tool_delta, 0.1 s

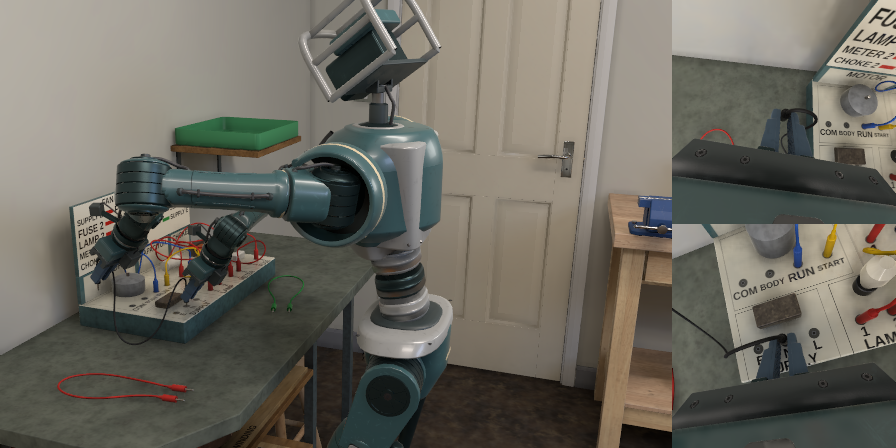R -339 615 1566, -53 82 24, 41 -1 91, 11. L -500 522 1438, -58 76 29, 45 0 89, 11. Base. Camera 701, 0 27 96, 100 -1 0

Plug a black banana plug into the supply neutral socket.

R494500509500500500489 L500500500500500500489 B500500500
